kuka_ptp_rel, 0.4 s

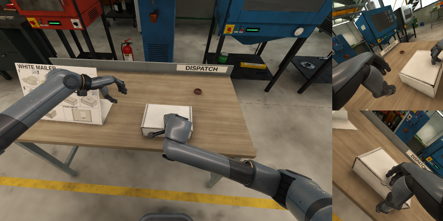R joints 25 31 -61 117 1 -84 68, 481 -12 896, 2 0 -100, 100 8 2, 70, tips 17 -1 124, 28 95 125, 6 74 124, -17 95 121. L joints 23 63 -23 107 88 -48 -7, 599 213 1005, 3 -36 -93, -78 57 -25, 40, tips 17 -19 123, 26 -75 125, 6 -75 125, -15 -75 121. Torso joints 713. Base. Head 0 50. Camera 127 0 1464, 64 0 -77, 0 -100 0

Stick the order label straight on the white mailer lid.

R: PTP_REL {A1 1.65, A2 1.02, A3 0.28, A4 4.16, A5 -0.84, A6 -3.04, A7 0.37}
R: GRIP(78.2)
R: SET_middle({middle_x 0.0, middle_y 20.3, middle_z 0.6})
L: PTP_REL {A1 0.07, A2 -0.08, A3 -0.06, A4 -0.14, A5 0.01, A6 -0.03, A7 -0.07}
L: GRIP(39.4)
